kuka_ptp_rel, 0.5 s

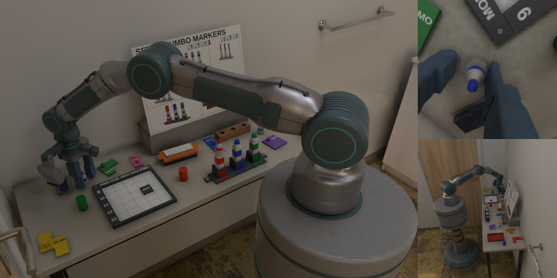R joints -25 74 52 0 54 0, 692 308 15, -1 -1 -100, -43 90 0, 40. Torso joints 251. Base. Camera -233 610 784, 60 -56 -57, -70 -72 -2

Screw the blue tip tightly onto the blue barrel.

PTP_REL {A1 -0.05, A2 0.30, A3 -0.40, A4 -0.02, A5 0.24, A6 0.06}
GRIP(21.7)
